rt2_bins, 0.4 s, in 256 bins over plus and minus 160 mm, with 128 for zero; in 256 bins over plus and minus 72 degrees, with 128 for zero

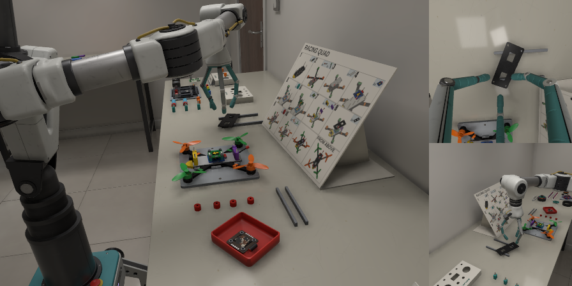R 587 185 71, 4 -3 -100, 84 -54 5, 54, tips 0 -33 199, 29 17 199, -29 16 200. Base. Camera 468 -859 428, 7 90 -42, 99 -11 -8

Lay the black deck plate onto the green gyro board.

0 132 143 110 128 128 137 176 128 128 128 128 128 128 128 128 128 128 128 128
